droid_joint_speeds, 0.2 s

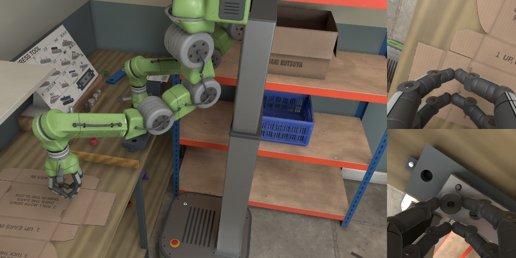R joints -38 -48 82 66 43 -124 138, 320 -7 89, 0 0 -100, 55 -83 0, 26, tips 19 -21 147, 18 21 146, -18 7 146, -18 -8 146. L joints 40 -16 76 49 126 139 -69, 400 467 150, 0 0 -100, 91 41 0, 0, tips 18 10 146, 18 -3 146, -18 -6 146, -18 7 146. Torso joints 770. Base. Camera -97 1131 985, 13 -78 -62, -98 -19 3

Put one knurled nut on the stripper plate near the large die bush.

[0.09, 0.15, -0.26, 0.21, 0.05, -0.13, -1.97, 0.76, 0.000, -0.018, 0.001, 0.000, 0.018, 0.000, 0.000, 0.021, 0.001, 0.000, -0.021, 0.001, 0.00, 0.01, -0.01, 0.00, 0.00, 0.00, 0.00, 1.00, 0.000, 0.000, 0.000, 0.000, 0.000, 0.000, 0.000, 0.000, 0.000, 0.000, 0.000, 0.000, 0.000, 0.000, 0.000, 0.00]
